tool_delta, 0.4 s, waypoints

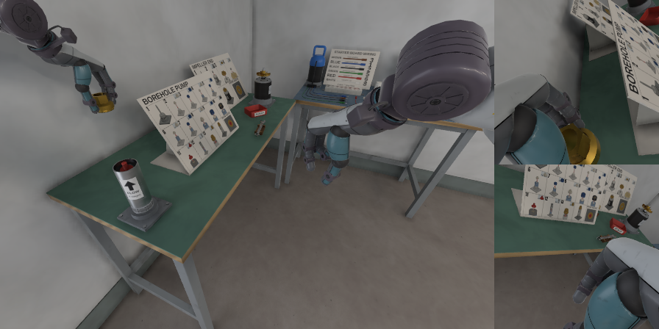R 158 282 354, -1 100 -1, -36 1 93, 16, tips 21 33 153, 23 84 155, 9 54 93. L -448 229 625, 0 100 -1, -2 -1 -100, 50, tips 21 -20 153, 33 -91 155, 9 -90 155. Base. Camera 493, 0 60 80, 100 0 0

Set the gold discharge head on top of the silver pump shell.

R500499499500500500499t500500500i500499500m500500500 L596638491500500461485t501483497i499509499m500508498 B500500500
